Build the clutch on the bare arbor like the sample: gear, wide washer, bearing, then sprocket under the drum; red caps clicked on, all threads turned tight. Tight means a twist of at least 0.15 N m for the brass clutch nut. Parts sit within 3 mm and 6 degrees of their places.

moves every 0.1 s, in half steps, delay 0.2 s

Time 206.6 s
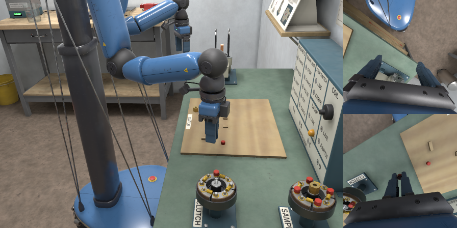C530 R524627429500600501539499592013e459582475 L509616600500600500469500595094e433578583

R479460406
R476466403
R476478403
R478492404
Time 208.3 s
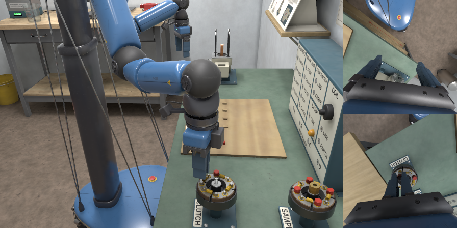C530 R513619383499600500539500592013e470573448 L509616600500600500469500595094e433578583

R500514500
R500510500
R500506500
hold
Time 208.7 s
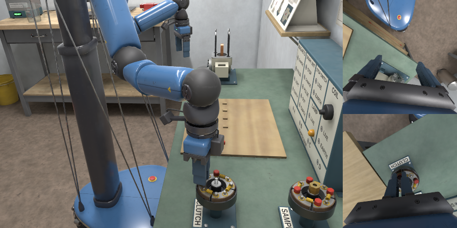C530 R513623383500600500539500592013e469573448 L509616600500600500469500595094e433578583

hold
R500500500500500500510
R500500500500500500507
hold
hold
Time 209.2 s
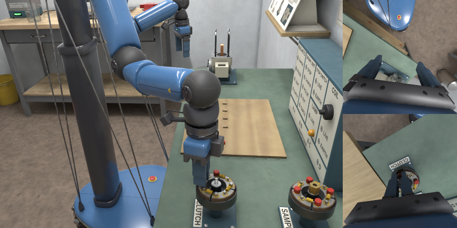C530 R513624383500600500539500592013e469574449 L509616600500600500469500595094e433578583

hold
hold
hold
hold
